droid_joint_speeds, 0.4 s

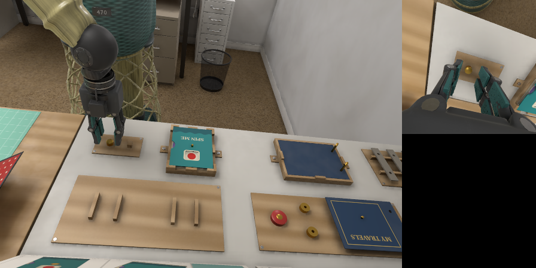R joints 132 9 37 111 -52 -43 77, 655 17 45, 1 1 -100, 21 98 1, 38. Torso joints 541. Camera 1161 79 540, -68 25 -69, 22 97 13

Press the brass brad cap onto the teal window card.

[-0.04, -0.03, -0.05, 0.00, -0.03, 0.07, 0.02, 0.66, 0.000]
